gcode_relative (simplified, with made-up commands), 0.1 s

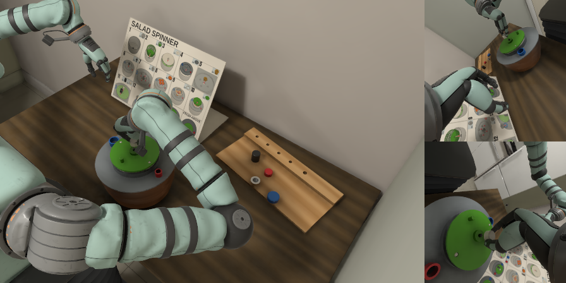R 364 -39 199, 26 7 -96, -24 97 0, 10, tips 12 23 104, 13 54 105, 5 38 53. L 465 207 226, 0 0 -100, -17 99 0, 24, tips 13 -14 104, 13 -64 105, 6 -36 62. Base. Camera -8 -572 878, 54 40 -74, 62 -78 3

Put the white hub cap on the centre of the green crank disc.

T1 G91 G1 X-0.7 Y-0.3 Z0.4 A-0.3 B-0.2 C0.5 S0.0
T2 G91 G1 X0.0 Y0.0 Z0.0 A0.0 B0.0 C0.0 S24.2
